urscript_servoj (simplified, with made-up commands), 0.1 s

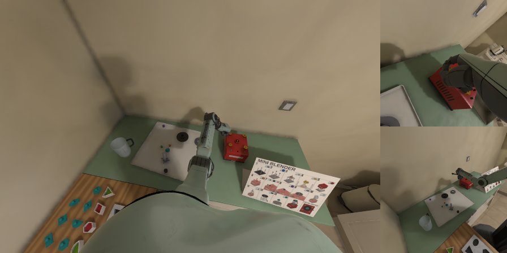R joints 43 37 57 -33 -78 66, 516 -545 144, 0 0 -100, -28 -96 0, 0, tips 42 93 114, 37 130 146, 7 48 77, -13 45 71. Torso joints 826. Base. Head -29 49. Camera 101 -38 952, 57 -31 -76, -48 -88 0
servoj([0.7510, 0.6432, 0.9990, -0.5834, -1.3574, 1.1471])
rq_move(255)
set_thumb([0.042, 0.093, 0.114])
set_index([0.037, 0.130, 0.146])
set_middle([0.007, 0.048, 0.077])
set_ring([-0.013, 0.045, 0.071])
set_torso([0.826])
set_base([0.000, 0.000, 0.0000])
set_head([-0.4990, 0.8607])

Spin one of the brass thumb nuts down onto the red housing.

servoj([0.7949, 0.5821, 1.1103, -0.5643, -1.3727, 1.0840])
set_index([0.037, 0.131, 0.145])
